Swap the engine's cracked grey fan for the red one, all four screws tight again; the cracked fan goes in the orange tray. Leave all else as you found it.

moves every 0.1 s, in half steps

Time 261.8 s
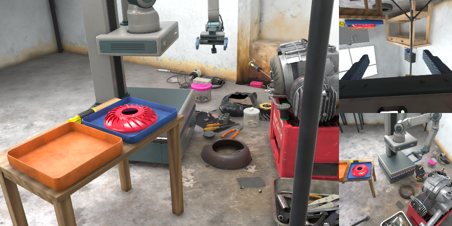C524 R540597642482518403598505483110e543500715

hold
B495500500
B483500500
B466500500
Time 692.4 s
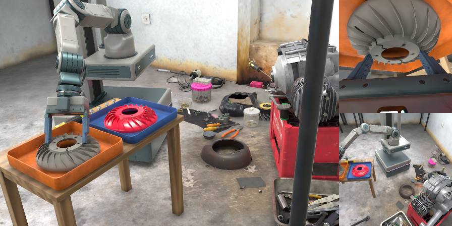C524 R418616477495582443600500492095e406542594

R500506500
R499508502
R499508502
R500508500
R500498500
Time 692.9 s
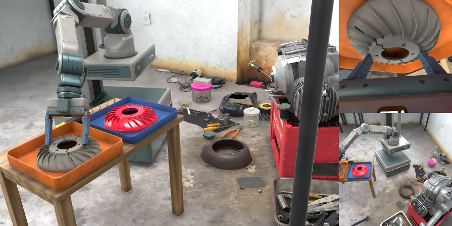C524 R418617477495582443600500492095e406542594

hold
hold
hold
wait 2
R500500500500500500510
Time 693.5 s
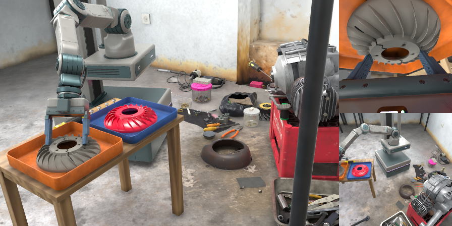C524 R418617477495582443600500492095e406542594

hold
hold
hold
R500494500
R500486500
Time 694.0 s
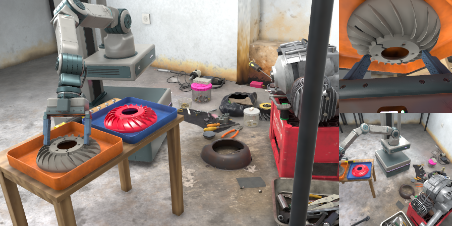C524 R418617477495582443600500492105e406542594

R500474500
R499464502
R500456500
R500454500
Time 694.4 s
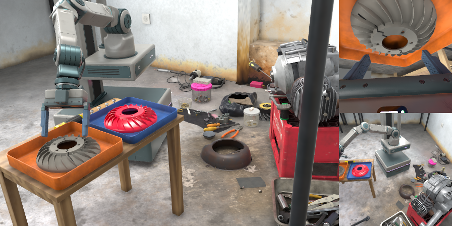C524 R418609477495582443600500492105e405539595

R500466500
R499480502
hold
hold
hold
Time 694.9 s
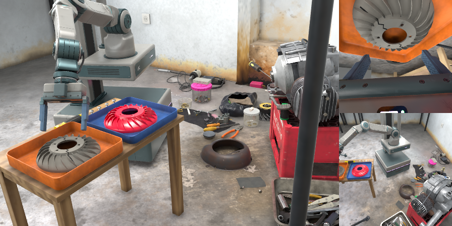C524 R418606478495582443600500492105e405537596

R515500519502498501500
R534500541503496502500
R552496566502494507500
R560498582503492510500
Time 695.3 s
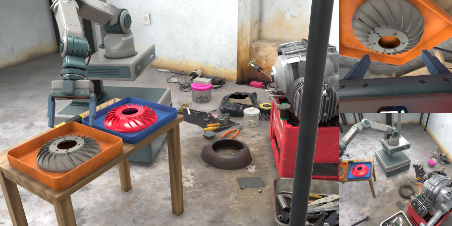C524 R422606483495582444600502493105e405529599

R574494593500488513500
R579492597499484512500
R588492599497482508500
R585494596496482502500
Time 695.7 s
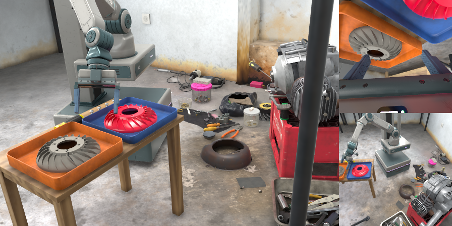C524 R438604503494581441599510504105e413510608

R583498592499482494500
R572502586503486490500e517456536
R560506577504490488500
R551506565504492488500
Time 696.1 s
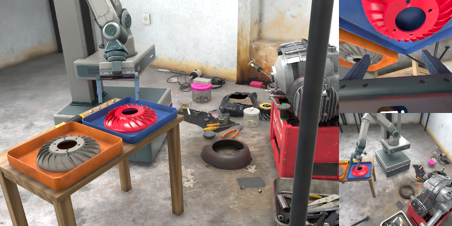C524 R453604521504581441599505513105e419500616

R539504551505494491500
R532502537505496494500
R518502522
hold
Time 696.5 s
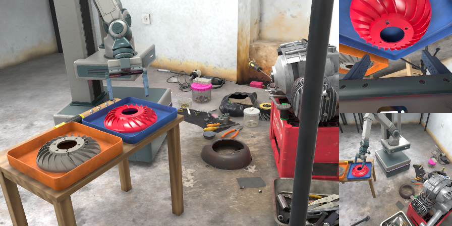C524 R459605529509582443599500516105e421497619

R502500501
R500500500
hold
hold
R497522498500474500500e466518489
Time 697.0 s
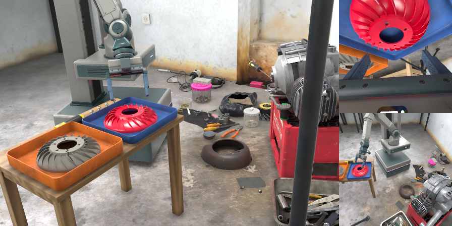C524 R460605529510582443599500517105e421497619

R492542497500450500500e412550473
R490552497500450500500e402562470
R497544498498466499500e436552475
R503530500498482499500
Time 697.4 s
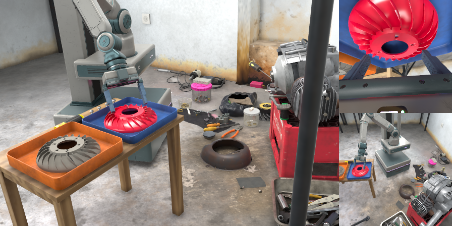C524 R459614529526582449589500546105e406506614

hold
hold
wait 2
R500502500
R500506500
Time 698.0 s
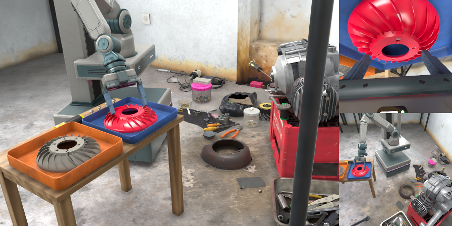C524 R458615529527582449588500547105e405508613

R502510501
R502510501
R500510500
R500510500
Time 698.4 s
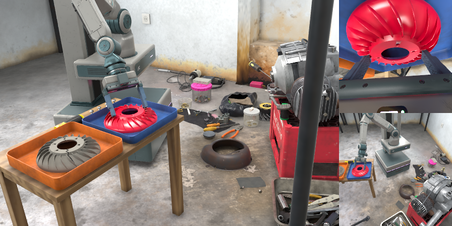C524 R459617528527582449588500547105e407508612

R500510500
R500500500
hold
hold
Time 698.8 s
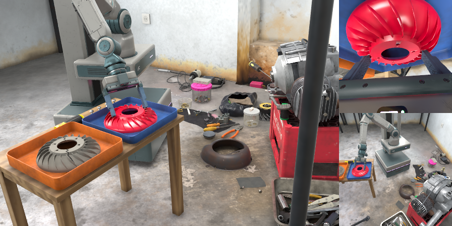C524 R459617528527582449589500547105e407508612

hold
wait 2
R500500500500500500460
R500500500500498500460
R499500502500498500460
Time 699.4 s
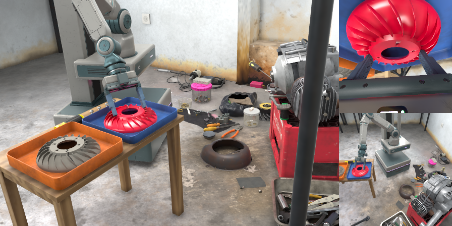C524 R459617528527582449588500547094e407508612

R500502500501500498490
R500502500501500498490
R502502501500500500490
hold
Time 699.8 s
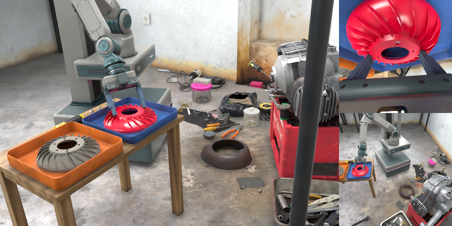C524 R458617528527582449588500547094e407508612

R502502501
hold
hold
R500474500e476500512
R500444500e460492525
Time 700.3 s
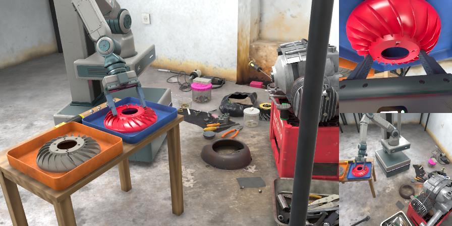C524 R459616529527582449588500547094e406508613

R507410508501502498500
R521398522505500496500
R548414555508496496500
R575442583511488496500
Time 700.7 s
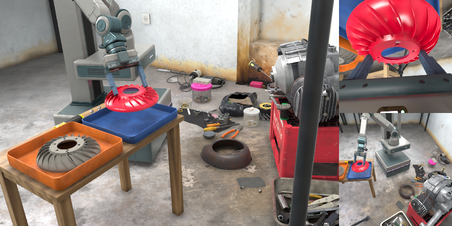C524 R463598534529583452588497547094e399503621

R595462602505478491500
R600468603495470484500
R605476602490468477500
R611482601491468470500
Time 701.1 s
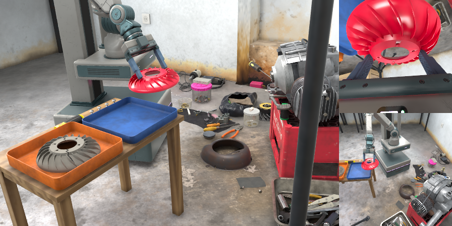C524 R482591554544579457578490562094e402495628

R616492598495470464500
R620502596500472454500
R622516590502478448500
R619524582505484445500e580520443
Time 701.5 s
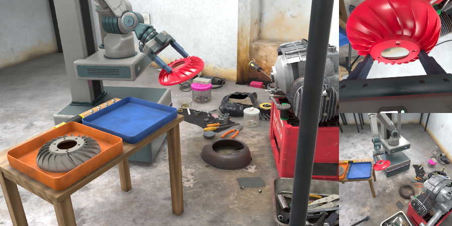C524 R506591573572561467559471575094e414491628

R613536573507492442500e558562406
R608548566508498441500e544606378
R606558562508504441500e551644365
R600562557508508441500e563676369
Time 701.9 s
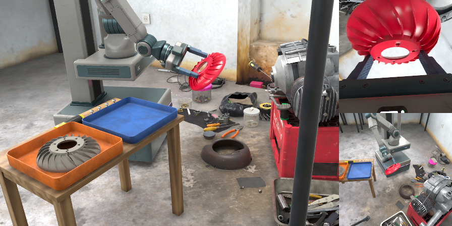C524 R528600586591529471541447575094e426509606

R595566554505510441500e581700386
R588568553503512441500
R584570555499516443500
R577570557496520444500
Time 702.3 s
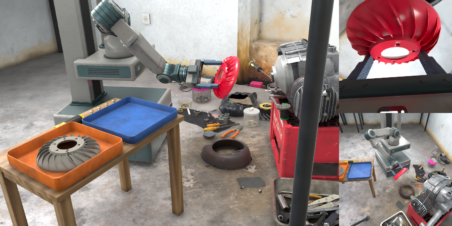C524 R546614597593493463523433571094e443551588

R577570565489522443500
R573566572482522445500
R571558585471522452500
R572548596463520459500
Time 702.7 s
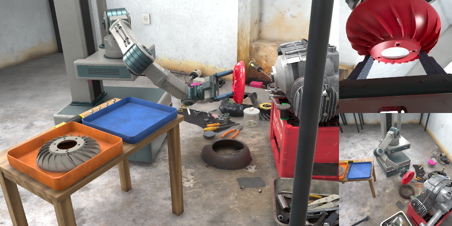C524 R561627612577456454510437577094e467593596

R579538604459514471500
R586526605458508482500
R596514585468504493500
R603508563483498499500e584512578
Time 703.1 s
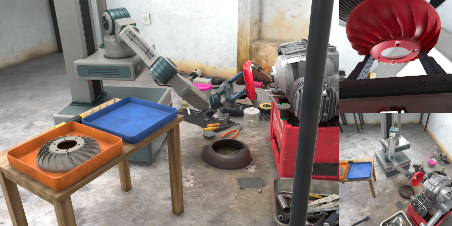C524 R576633630566434463507457590094e489610616

R601496530e568498563
R592486506e552492548
R576484490502498501500
R559486490
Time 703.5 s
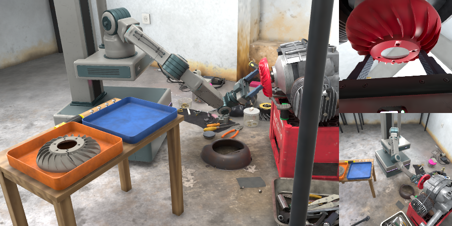C524 R594633636566433467507461592094e500610628

R536490490
R516494492
hold
hold
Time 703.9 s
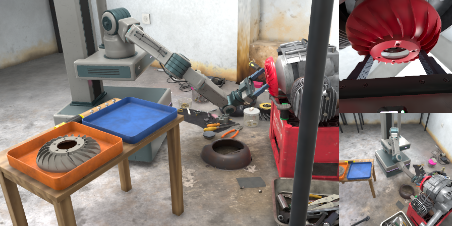C524 R601632635567433467506461592094e502610630

hold
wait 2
R504498498501500498500
R508498496
R511498496501500498500
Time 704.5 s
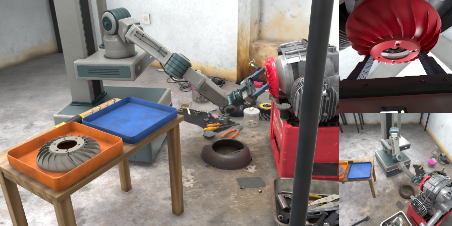C524 R602631634566433466506460591094e502610630

R511498496501500498500
R511498496
R511496499
R511496499
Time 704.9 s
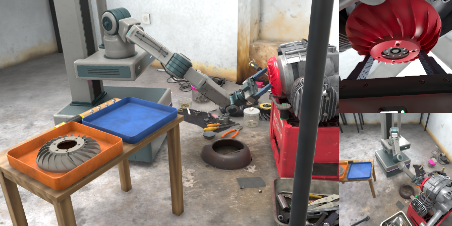C524 R604631633566433466506459591094e503611632

R511496499
R511498499
R511496499
R510496497
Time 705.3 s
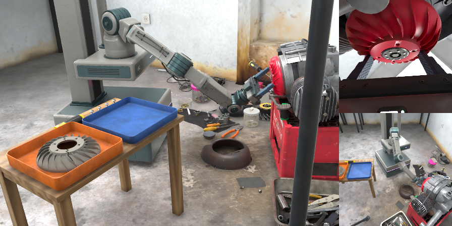C524 R606631633566433466506459591094e504611634

R510496497
R511498499
R514498498
R518496496
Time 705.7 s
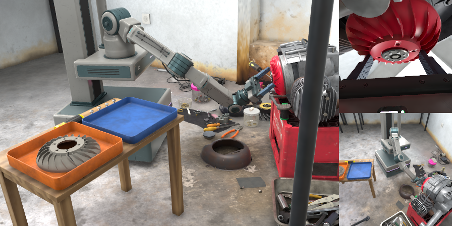C524 R607630633565432466505459591094e505612635

R500500500500500500500
R500500500500500503500
hold
hold
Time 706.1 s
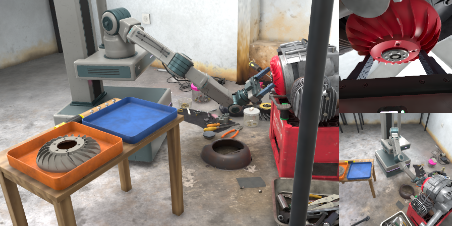C524 R607630633565432466505459591094e505611635

hold
hold
R500500500
R499500502
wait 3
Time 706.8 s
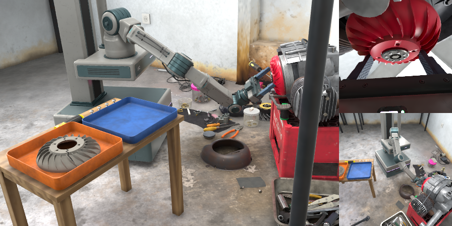C524 R607630633566433466505459591094e505611634

R497502500499500502511
hold
hold
hold
R496500502
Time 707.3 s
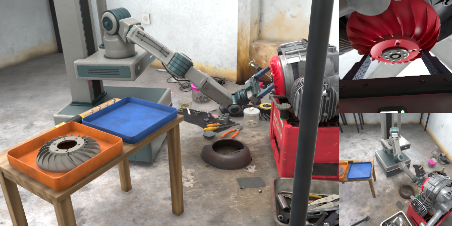C524 R606631633566433466505460591105e505611634

R489502501
R478504503
R469504504
R464506507
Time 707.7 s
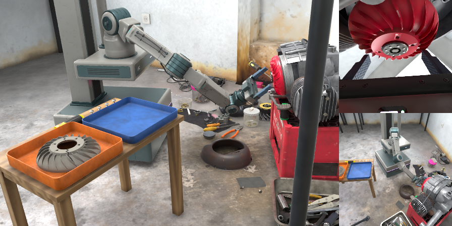C524 R602631634566433466506460591105e503611631

R461506505
R469506504
R484502501
hold
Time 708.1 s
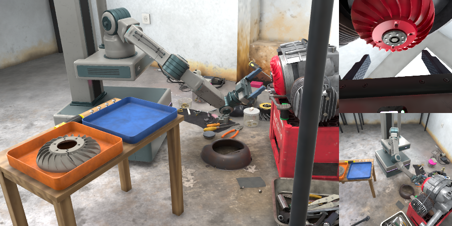C524 R597632635566433466506460591105e500611627

hold
R475504503502502501460
R446508504506502505460
R421506491519500515460
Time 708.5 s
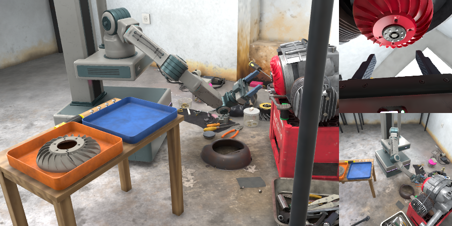C524 R592633635567435465507458591066e497610624

R409498477532496527460e427456405
R401492464543490539466
R401490458550482546500
R402486457555474553500
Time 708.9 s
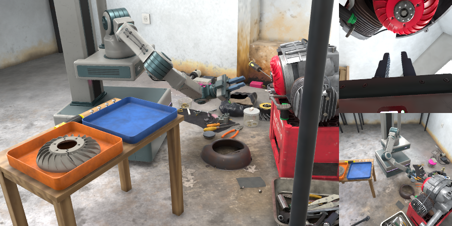C524 R573633629582464455515438577022e479599603

R399482460555468560500
R396480470554464565500
R395480482551462568500
R397478493547458567500
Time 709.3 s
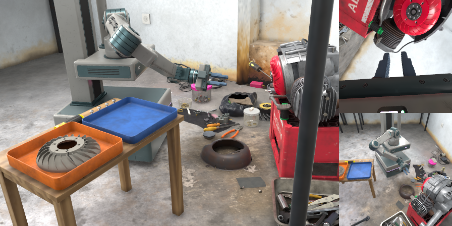C524 R553629623595517472530423556022e451564588

R396474503541456565500
R395472512538454562500e398290563
R396466523531456557500e405336570
R396464526525456552500e390406557
